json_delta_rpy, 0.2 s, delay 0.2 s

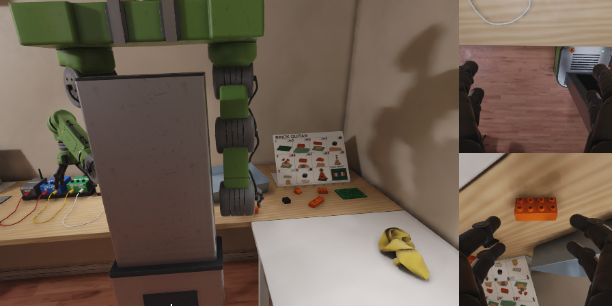R 355 -276 75, 47 -27 -84, 49 87 -1, 79, tips 18 -48 147, 18 47 147, -18 47 147, -18 -47 147. L 292 433 238, 0 0 -100, 0 -100 0, 126, tips 18 74 147, 18 -74 147, -18 -74 147, -18 74 147. Base. Camera -678 -144 673, 94 -4 -33, -6 -100 -4

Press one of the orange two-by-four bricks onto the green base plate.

{"right": {"position": {"x": 0.8, "y": -0.4, "z": -0.4}}}
